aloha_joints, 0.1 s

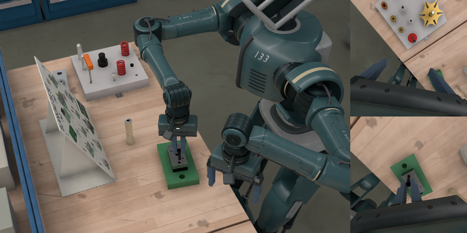R joints 90 7 -93 98 -91 86 -154, 374 55 114, 0 1 -100, 91 -41 -1, 12. L joints 101 82 -80 121 -77 107 -98, 338 360 244, -1 -2 -100, 66 -75 1, 110. Torso joints 428. Base. Camera 769 1204 1343, -24 -70 -67, -94 34 -3
[1.766, 1.437, -1.395, 2.106, -1.335, 1.866, -1.714, 1.00, 1.565, 0.123, -1.631, 1.713, -1.582, 1.501, -2.696, 0.11, 0.428, 0.000, 0.000, 0.000]

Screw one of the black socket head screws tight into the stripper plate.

[1.766, 1.437, -1.395, 2.106, -1.335, 1.866, -1.714, 1.00, 1.557, 0.123, -1.638, 1.711, -1.591, 1.494, -2.695, 0.07, 0.428, 0.000, 0.000, 0.000]
